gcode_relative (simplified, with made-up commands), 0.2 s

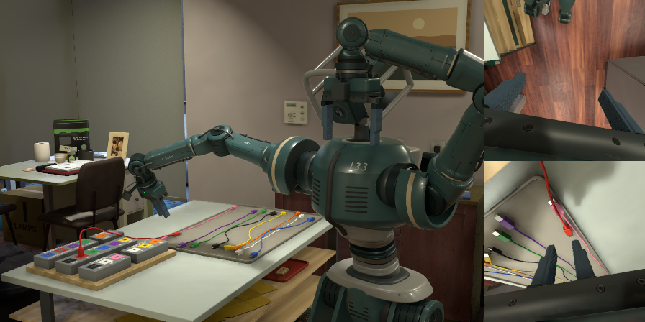R 148 -757 104, -45 0 -89, 0 -100 0, 24. L 305 178 472, 0 0 -100, 0 100 0, 110. Base. Camera 1267 926 633, -65 -74 -17, -75 67 -1

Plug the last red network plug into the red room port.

T1 G91 G1 X-3.8 Y-0.7 Z-14.6 A0.1 B2.3 C3.0 S24.2
